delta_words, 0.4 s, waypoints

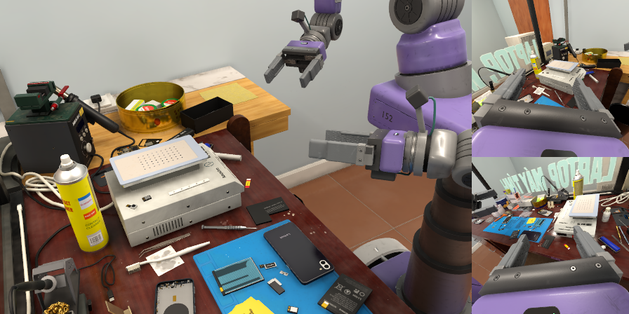R 94 401 943, -55 29 -78, -80 9 60, 88. L 123 370 591, -91 7 41, 41 34 84, 94. Camera 640, -4 55 84, 100 7 0

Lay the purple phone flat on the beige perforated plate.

R left 22 down 41 near 119 tipaway 11 ccw 23 tipright 2 L right 0
